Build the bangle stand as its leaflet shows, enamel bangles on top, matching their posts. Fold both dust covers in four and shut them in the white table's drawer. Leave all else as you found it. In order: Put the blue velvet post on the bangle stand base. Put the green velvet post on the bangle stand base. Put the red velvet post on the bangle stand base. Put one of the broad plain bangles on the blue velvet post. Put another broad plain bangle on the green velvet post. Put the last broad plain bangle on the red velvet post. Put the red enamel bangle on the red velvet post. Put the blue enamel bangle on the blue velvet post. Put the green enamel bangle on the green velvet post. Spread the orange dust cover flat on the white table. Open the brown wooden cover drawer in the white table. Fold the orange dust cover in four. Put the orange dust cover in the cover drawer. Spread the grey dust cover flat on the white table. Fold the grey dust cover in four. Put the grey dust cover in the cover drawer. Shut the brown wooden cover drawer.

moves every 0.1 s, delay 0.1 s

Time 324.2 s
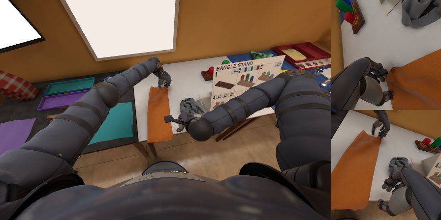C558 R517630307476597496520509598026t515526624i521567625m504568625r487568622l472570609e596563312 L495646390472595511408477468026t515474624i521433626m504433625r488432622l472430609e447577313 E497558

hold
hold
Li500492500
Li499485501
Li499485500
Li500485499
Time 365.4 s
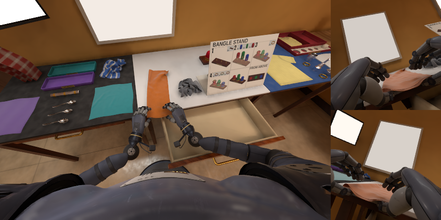C558 R500636333436549559488418556033t515523625i521571625m504571625r488571622l472573610e605613263 L477637330534549580512582444033t515477625i521429625m504429626r488429622l473427609e400620230 E497558

R500502499t500507500i500495500m500495500r500495500 L500502498t500494500i500506500m500506500r500506500l500505500
R500502499t500506500i500495500m500495500r500495500l500495500 L500502499t500495500i500506500m500506500r500506500l500505500
R500502499t500505500i500495500m500495500r500495500l500495500 L501502499t500495500i500506500m500506500r500506500l500505500
R500502499t500505500i500495500m500495500r500494500l500495500 L501502498t500496500i500506500m500506500r500506500l500505500
R500502499t500505500i500495500m500495500r500494500l500494500 Lt500495500i500506500m500506500r500506500l500505500
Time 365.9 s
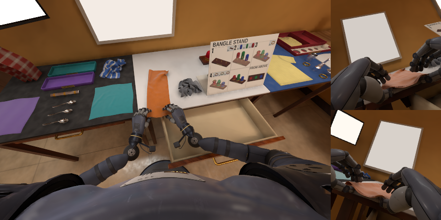C558 R500638333436549559488418556015t515533625i521563625m504563625r488562622l473565610e605613263 L477638329534549580512582444014t515468625i521439626m504439626r488438622l472435609e400621230 E497558

R500502499t500505500i500495500m500495500r500494500l500494500 L500501499t500495500i500506500m500506500r500506500l500505500
Rt500505500i500494500m500495500r500494500l500494500 L500501499t500495500i500506500m500506500r500506500l500505500
Rt500506500i500494500m500494500r500494500l500494500 Lt500494499i500506499m500507499r500506500l500505500
Rt500506500i500494500m500494500r500494500l500494500 Lt500494500i500506499m500507499r500506499l500505500
Rt500507500i500494500m500494500r500494500l500494500 Lt500494500i500506499m500507499r500506499l500505500
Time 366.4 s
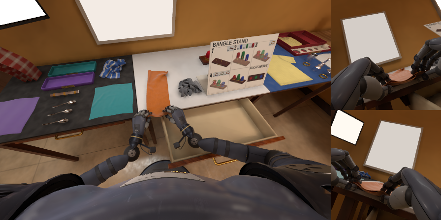C558 R500638332436549559489418556000t515540625i521555626m504555626r488553622l472556610e605613263 L477638329534549580512582444000t515463625i521447626m504447626r488447622l472443609e400620230 E497558

Rt500507499i500492498m500494499r500494499l500494499 Lt500495500r500505500l500505500
Rt500505498i500493498 Lt501487496i499506498m500506497l501506500
Rt502524492i499486495m501492496 Lt503470487i498515493m501511494
Rt504541482i498479491m501488494r501494497 Lt504462481i498520491m502513493r501504498
Rt506552472i496473486m501485492r502492496 Lt504468485i500517492m502512494
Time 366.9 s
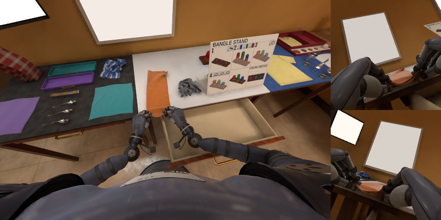C558 R500638333436549559488418556000t515538626i522552626m504552626r487550623l472549609e605613263 L477638329534549580512582444000t514461625i518448626m503449627r488453622l473451609e400620230 E497558

Lt504474489i502515494m500510495r500502498
Lt501480493i500512496m497509496r500501499
Rt506549472r501495498 Lt501486495i500509497m499508496
Lt500489497i498507498m500507497r500499500
hold
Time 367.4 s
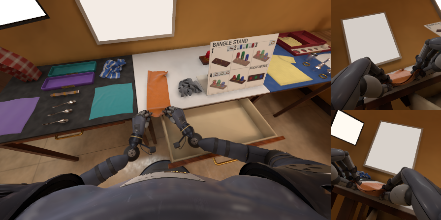C558 R500638333436549560488418555000t516540626i522553627m505552627r488547621l472549609e605613263 L477638329534549580512582444000t515461625i521448626m504448627r488454621l473451609e400620230 E497558

Lt501488496
hold
R500501500 L500499501499500500500r500499500
R500496502498500499500 L500494502
R500490504496500499500 L499488504497500500500t501486496
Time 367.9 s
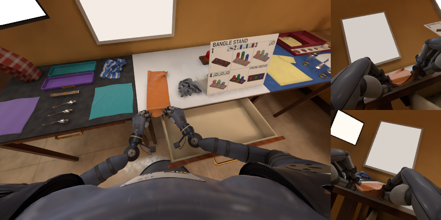C558 R500637333437550559488418556000t516540626i522553627m505552627r488545621l472549609e605613263 L477637329534550580512582444000t515462626i522449626m503450627r488453621l473451609e400620230 E497558

R500484506494501499500r501497498 L498482507494500499500t501485495i499507497m501506497
R500480508493501499500 L498479509493500498500t501484495i499508497e495497507
R498479509491500498500 L498478509491500498500t501483494m501506497
R498478511489500498500 L497479510489500498500t501481494i498509497
R498479510489500498500r500501500 L498480510489500497500t501480493
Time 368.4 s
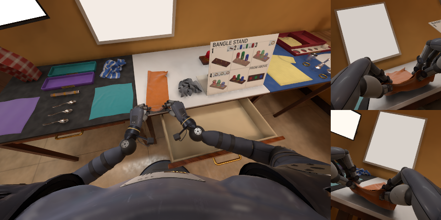C558 R499627337439560551486428568000t516540626i523553627m505552627r489542619l472549609e607609268 L476627333536561571514572431000t515462626i522449626m503451627r488452621l473451609e397619234 E497558

R498481508488500497500 L498481509489500497500t501479493i498510496m501507496
R498483508487500497500e504477531 L498483508488500498500t502478492i499512495
R498485508487499497500e503476530 L498484508487500498500t502478492
R498486508487499497500r500501500e501477527 L499485508487500497500t502477491i499514495m501508496r500501500
R499485508487500497500e500477526 L499485508487500497500t502476491
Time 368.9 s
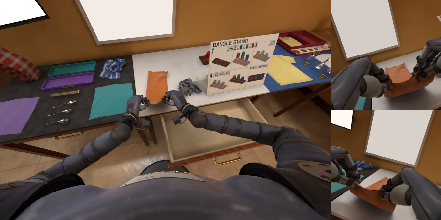C558 R498618341442574535482447583000t516541626i523554627m505552627r489543619l472549609e609597283 L476618338540573555517553417000t516460625i522447626m503451627r488452621l473451609e394615249 E497558

R499485508487500498500e499476525 L498485508487500497500t502475490i497515494
R498485507487500498500 L498485507487500497500t502474490i497516494m502508496r500501500
R499485507487500497500r499501501 L498485507487500497500t502473488i497517493
R499485506486500497500m500484491 L499485506487500498500t502472488m501509495r500501499
R499485504486500497500 L499485504487500498500t502470487r500502499e501487527
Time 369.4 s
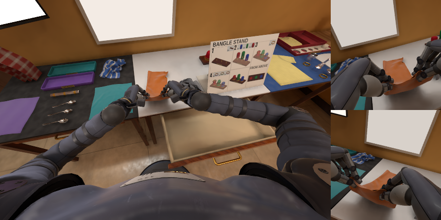C558 R498609345446583513481473594000t516541626i523554627m504552627r488545620l472549609e608584296 L475609341544583534520528406000t515459625i527452625m503452626r488454620l473451609e393610264 E497558

R499484503487500497500r500499500 L500485503487501497500
R499483502487500497500 L500483502487500497500t503469486
R500481500487500497500 L500481500487500497500t503468485i492514494m503509495
R501479499487500497500r500499500 L500479499487500498500t504467484i492515493
R500479498487500497500 L500479498487500498500t504466484r501501500
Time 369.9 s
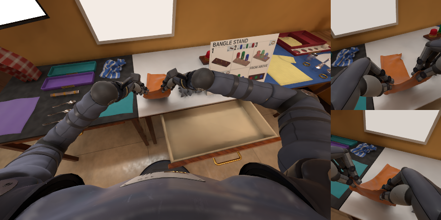C558 R498599344451587492480498598000t515541626i523554627m502552627r488543620l472549609e605572304 L475599340549587512520502402000t514457625i525450626m504451626r488456620l473451609e396603278 E497558

R500481497487500497500r500499500 L500481498487500497500t504466483i494518492m502511494
R501482497487500497500r501499499 L501483497487500497500t505466482i495520490
R501484496487499497500e495484508 L501484496487500498500t506465482i496521490
R502486494488499498500e495485507 L501486494488501498500t507464481i497522489e504487516
R503487490491500498500 L502487490490500498500t507463480i497523489m504513493e497484512
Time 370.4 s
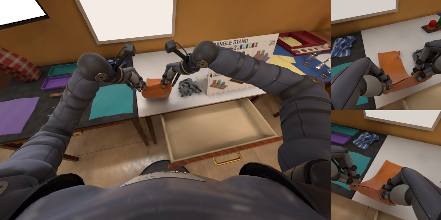C558 R498591341455585473480520596000t515541626i523554627m502552627r489542619l472549609e601563308 L476591337553585493519480404000t512456625i522448626m501451627r489456620l473451609e400597288 E497558

R503488485493500498500r500501500 L503489485493500499500i496524489e493482509
R503490481494500499500 L503491482495500499500t507462478i496524488e490482506
R504493481495500499500 L503493481495500499500t508461478i496525488r500501499e490484504
R504496483496500499500 L504495482496500499500t508460477m504514492e490485502
R503497485497500499500 L504497485497500499500t508459476i496525487e491486501
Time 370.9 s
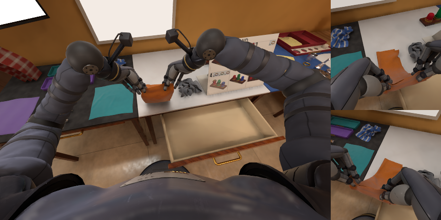C558 R500586331456582464481531593000t515541626i523554627m502552627r489543619l472549609e603560308 L478586328555582485519470407000t513457625i522449626m502451627r489457619l473451609e395588291 E497558

R502498489497500499500 L502498489497501499500t508458475i496526487e493490500
R501499493r499501500 L501499493t508457474i496526486e495493500
R501500497 L500499497499500500500m503515491
L500500499
hold
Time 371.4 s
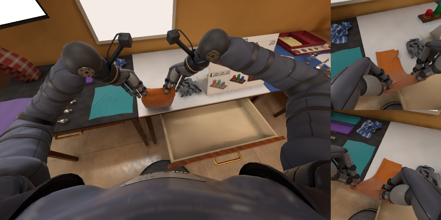C558 R501585328457582462481533592000t515541626i523554627m502552627r488544619l472549609e603560308 L478585324555581482519467408000t513456624i522448626m503450627r489457619l473451609e393584291 E497558

hold
hold
R500496499 L500496499e498494501
R500492497 L500492498e496488503
R500487496 L499488496e494483504
R500486495 L499487494e496486504
